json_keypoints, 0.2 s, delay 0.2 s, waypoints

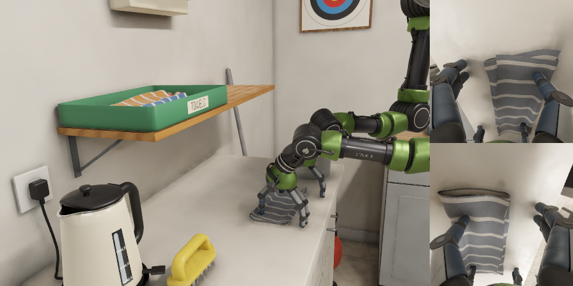R 403 69 18, -1 0 -100, -99 -13 1, 112, tips 0 -65 146, 12 64 147, -12 64 147. L 416 260 17, 0 0 -100, 99 -16 0, 112, tips 0 64 145, 12 -65 146, -12 -64 146. Base. Camera 162 1137 482, 44 -86 -26, -89 -45 -5
{"right": {"points": [404.6, 69.2, 137.5, 468.8, 77.6, 16.8, 337.8, 60.4, 18.3], "thumb": [0.0, -65.2, 145.5], "index": [11.5, 63.9, 146.5], "middle": [-11.5, 64.2, 146.8]}, "left": {"points": [416.1, 260.2, 136.9, 480.9, 249.9, 16.8, 350.9, 271.0, 17.0], "thumb": [0.0, 64.1, 145.4], "index": [11.5, -64.9, 146.2], "middle": [-11.5, -64.4, 146.5]}, "base": [0.0, 0.0, 0.000]}

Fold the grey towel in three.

{"right": {"points": [398.9, 67.9, 141.5, 459.1, 75.5, 19.5, 331.4, 58.9, 23.5], "thumb": [0.0, -63.3, 146.0], "index": [11.5, 63.8, 146.6], "middle": [-11.5, 64.7, 146.4]}, "left": {"points": [408.8, 261.1, 138.9, 469.6, 251.9, 17.4, 342.5, 272.5, 20.5], "thumb": [0.0, 62.8, 146.4], "index": [11.5, -64.5, 146.3], "middle": [-11.5, -64.3, 146.6]}, "base": [0.0, 0.3, 0.000]}
